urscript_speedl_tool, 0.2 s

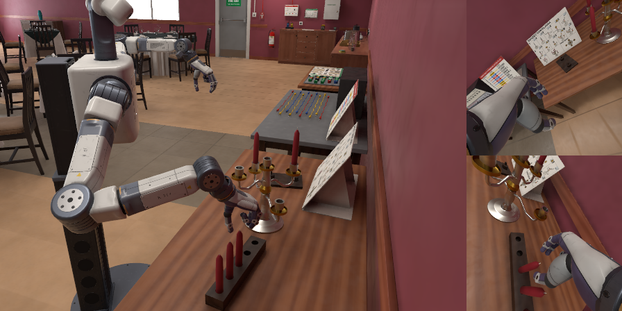R 31 593 855, 0 100 0, 90 0 44, 46, tips 15 16 124, 23 77 125, 7 78 125, -10 40 66, -21 39 60. L -134 396 1699, 0 100 0, -97 0 24, 55, tips 15 -12 125, 24 -82 125, 6 -82 126, -10 -40 66, -21 -39 59. Base. Camera 769, 1 40 92, 100 -2 0

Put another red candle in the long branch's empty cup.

speedl(in_tool([-0.001, 0.000, 0.051, 0.00, 0.00, 0.00]), a=5) # right
rq_move(131) # right
set_thumb([0.000, 0.000, 0.000]) # right
set_index([0.000, 0.000, 0.000]) # right
set_middle([0.000, 0.000, 0.000]) # right
set_ring([0.000, 0.000, 0.000]) # right
set_little([0.000, 0.000, 0.000]) # right
speedl(in_tool([0.000, 0.000, 0.000, 0.00, 0.00, 0.00]), a=5) # left
rq_move(108) # left
set_thumb([0.000, 0.000, 0.000]) # left
set_index([0.000, 0.000, 0.000]) # left
set_middle([0.000, 0.000, 0.000]) # left
set_ring([0.000, 0.000, 0.000]) # left
set_little([0.000, 0.000, 0.000]) # left
set_base([0.000, 0.000, 0.00])
